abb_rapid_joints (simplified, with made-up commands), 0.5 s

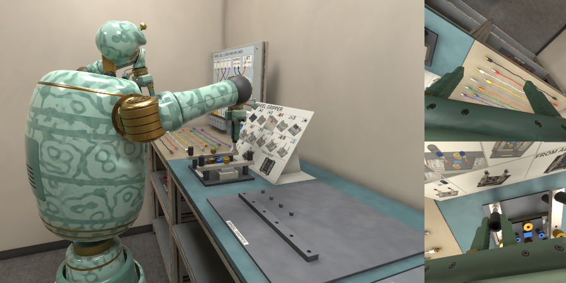R joints 115 10 -102 63 -107 106 37, 601 -65 132, 0 0 -100, -34 -94 0, 19. L joints 154 70 -106 128 158 -123 101, 379 299 273, 21 0 -98, -1 100 0, 110. Torso joints 253. Base. Camera -214 -864 388, 63 74 -24, 76 -65 0
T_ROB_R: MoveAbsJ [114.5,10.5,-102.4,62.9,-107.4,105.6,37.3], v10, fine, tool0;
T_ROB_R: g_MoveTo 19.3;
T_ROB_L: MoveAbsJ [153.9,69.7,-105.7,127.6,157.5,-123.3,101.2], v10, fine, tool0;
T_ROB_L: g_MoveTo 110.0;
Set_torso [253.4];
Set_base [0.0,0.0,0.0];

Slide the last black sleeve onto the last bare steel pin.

T_ROB_R: MoveAbsJ [113.2,10.7,-102.4,63.6,-107.8,104.2,38.5], v30, fine, tool0;
T_ROB_R: g_MoveTo 0.0;
Set_base [0.0,0.1,0.0];
